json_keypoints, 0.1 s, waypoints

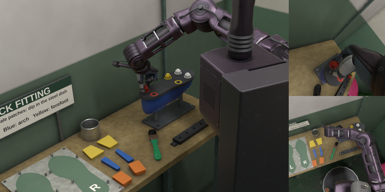R 508 99 162, 0 -1 -100, 72 -70 0, 19, tips 13 18 104, 13 61 105, 5 37 59, -8 34 52, -18 33 46. Base. Camera -838 569 959, 82 -28 -50, -35 -93 -5
{"arm": {"points": [508.2, 99.3, 281.7, 494.2, 112.0, 161.6, 521.9, 85.3, 161.7], "thumb": [12.5, 17.8, 104.2], "index": [12.8, 60.9, 105.3], "middle": [5.4, 36.8, 59.1], "ring": [-8.0, 33.8, 52.2], "little": [-18.4, 33.4, 46.1]}, "base": [0.0, 0.0, 0.000]}

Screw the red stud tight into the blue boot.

{"arm": {"points": [508.4, 99.1, 281.7, 494.5, 111.8, 161.6, 522.1, 85.1, 161.7], "thumb": [12.2, 18.0, 104.1], "index": [12.9, 60.8, 105.3], "middle": [5.4, 36.6, 61.2], "ring": [-8.0, 33.7, 53.6], "little": [-18.3, 32.8, 46.9]}}
